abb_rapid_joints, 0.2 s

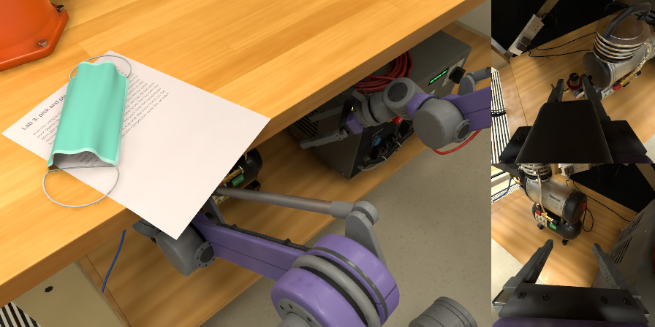R joints 10 41 130 49 46 113, 649 -178 259, 65 41 -64, 54 -84 0, 80. L joints 6 56 115 46 38 -60, 771 165 239, 70 -36 -62, -46 -89 0, 36. Torso joints 23. Camera 187 366 1023, 50 -37 -78, -63 -78 -3
T_ROB_R: MoveAbsJ [10.2,40.6,130.2,49.4,45.6,112.5], vmax, fine, tool0;
T_ROB_R: g_MoveTo 80.0;
T_ROB_L: MoveAbsJ [6.3,56.2,114.9,46.4,38.2,-60.3], vmax, fine, tool0;
T_ROB_L: g_MoveTo 36.0;
Set_torso [23.5];

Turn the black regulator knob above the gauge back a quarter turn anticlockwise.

T_ROB_L: MoveAbsJ [6.4,56.3,114.8,47.0,38.5,-61.1], vmax, fine, tool0;
